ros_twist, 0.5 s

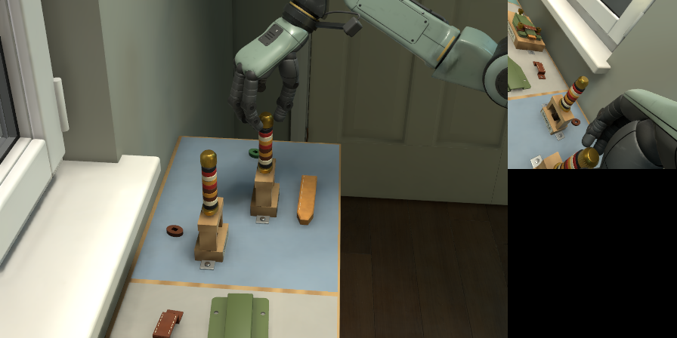R 510 117 188, 0 0 -100, 62 78 0, 27, tips 19 33 148, 31 79 150, 8 79 150, -13 49 79. Camera 33 1152 813, 37 -76 -54, -90 -43 0

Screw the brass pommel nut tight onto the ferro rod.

twist: {linear: {x: 0.001, y: -0.001, z: 0.000}, angular: {x: -0.01, y: 0.00, z: 1.03}}
gripper: {position: 0.018}
thumb: {thumb_x: 0.000, thumb_y: 0.007, thumb_z: 0.000}
index: {index_x: 0.000, index_y: -0.009, index_z: 0.000}
middle: {middle_x: 0.000, middle_y: -0.010, middle_z: 0.000}
ring: {ring_x: 0.000, ring_y: 0.000, ring_z: 0.000}
